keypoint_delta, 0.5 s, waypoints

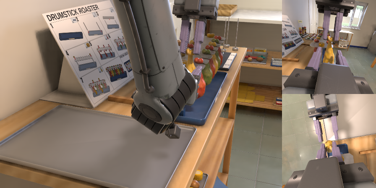R 114 183 762, -13 94 -32, -93 0 37, 20. L 103 228 735, 37 -5 93, 93 6 -37, 45. Base. Camera 397, 0 36 93, 100 0 0

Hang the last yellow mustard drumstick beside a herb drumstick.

R578525563496499503505499499 L489441472495585488495589489 B500500500
